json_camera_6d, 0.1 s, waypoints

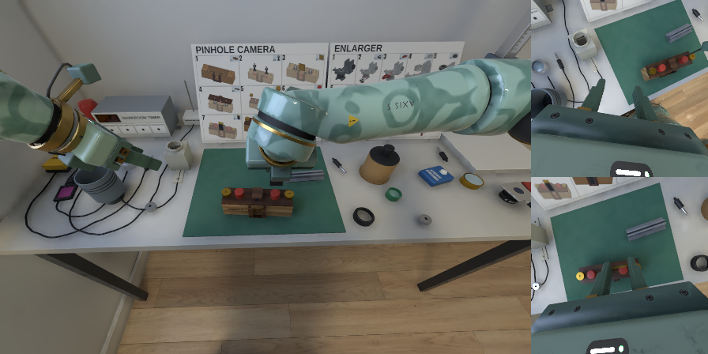R 25 -22 439, 0 18 98, 100 0 0, 29. L -236 -37 401, 30 21 93, 83 43 -36, 49. Base. Head 2 49. Camera 471, 0 -66 -76
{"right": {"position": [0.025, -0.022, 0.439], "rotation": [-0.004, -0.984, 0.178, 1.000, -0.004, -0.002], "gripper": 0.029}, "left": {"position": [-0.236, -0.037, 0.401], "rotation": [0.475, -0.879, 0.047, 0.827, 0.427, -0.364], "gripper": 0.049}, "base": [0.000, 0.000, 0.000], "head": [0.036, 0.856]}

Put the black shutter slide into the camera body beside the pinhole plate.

{"right": {"position": [-0.015, 0.010, 0.422], "rotation": [0.032, -0.983, 0.181, 0.999, 0.029, -0.020], "gripper": 0.000}, "left": {"position": [-0.235, -0.037, 0.401], "rotation": [0.474, -0.879, 0.046, 0.827, 0.427, -0.365], "gripper": 0.050}, "base": [0.000, 0.000, -0.001], "head": [0.041, 0.856]}
